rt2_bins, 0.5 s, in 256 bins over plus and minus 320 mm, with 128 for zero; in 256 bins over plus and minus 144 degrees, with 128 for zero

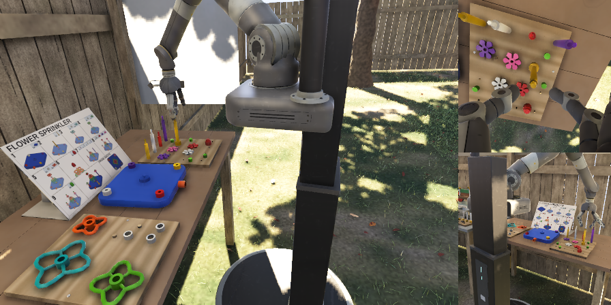R 596 -287 169, 0 0 -100, 34 -94 0, 47, tips 0 -36 176, 30 122 159, 0 34 178, -30 122 159. Base. Camera -104 833 559, 32 -84 -43, -94 -33 -5

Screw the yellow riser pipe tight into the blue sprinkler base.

0 129 128 108 128 128 128 206 128 132 128 128 128 128 128 124 128 128 128 128 128 128 128
